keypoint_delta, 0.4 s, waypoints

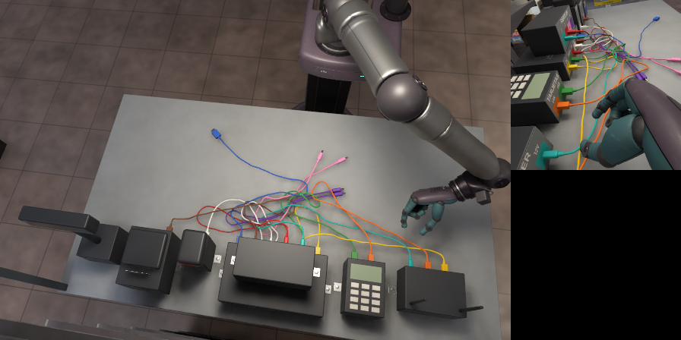R 359 1048 279, -29 71 -64, -91 -1 41, 20, tips 15 23 125, 15 71 125, 6 44 74, -10 40 66, -22 39 59. Base. Camera 1950, -6 91 40, 100 7 0

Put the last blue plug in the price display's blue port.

R391493556418501542440499582t500500500i500500500m500500500r500500500l501500499 B500500500
